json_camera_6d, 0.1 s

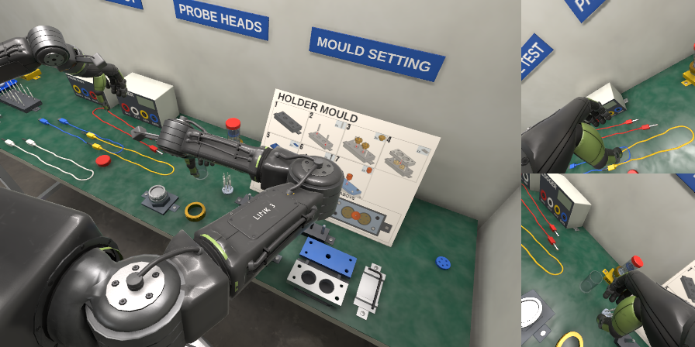R -164 -17 856, -2 68 73, 23 -71 66, 30, tips 15 24 124, 21 68 125, 4 70 125, -12 71 122, -28 73 109. L -410 -208 890, -1 69 73, -31 69 -65, 53, tips 15 -13 124, 21 -81 126, 4 -81 125, -12 -82 122, -28 -84 109. Camera 738, 2 -68 -73
{"right": {"position": [-0.164, -0.017, 0.856], "rotation": [-0.972, -0.187, 0.143, 0.234, -0.711, 0.663], "gripper": 0.030, "thumb": [0.015, 0.024, 0.124], "index": [0.021, 0.068, 0.125], "middle": [0.004, 0.070, 0.125], "ring": [-0.012, 0.071, 0.122], "little": [-0.028, 0.073, 0.109]}, "left": {"position": [-0.410, -0.208, 0.890], "rotation": [0.952, 0.229, -0.203, -0.306, 0.691, -0.654], "gripper": 0.053, "thumb": [0.015, -0.013, 0.124], "index": [0.021, -0.081, 0.126], "middle": [0.004, -0.081, 0.125], "ring": [-0.012, -0.082, 0.122], "little": [-0.028, -0.084, 0.109]}}

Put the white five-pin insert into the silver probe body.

{"right": {"position": [-0.119, -0.024, 0.863], "rotation": [-0.958, -0.223, 0.178, 0.285, -0.699, 0.656], "gripper": 0.025, "thumb": [0.015, 0.023, 0.124], "index": [0.021, 0.070, 0.125], "middle": [0.004, 0.071, 0.125], "ring": [-0.012, 0.071, 0.122], "little": [-0.028, 0.073, 0.109]}, "left": {"position": [-0.410, -0.208, 0.890], "rotation": [0.952, 0.229, -0.203, -0.306, 0.691, -0.655], "gripper": 0.054, "thumb": [0.015, -0.013, 0.124], "index": [0.021, -0.081, 0.126], "middle": [0.004, -0.081, 0.125], "ring": [-0.012, -0.083, 0.122], "little": [-0.027, -0.084, 0.109]}}
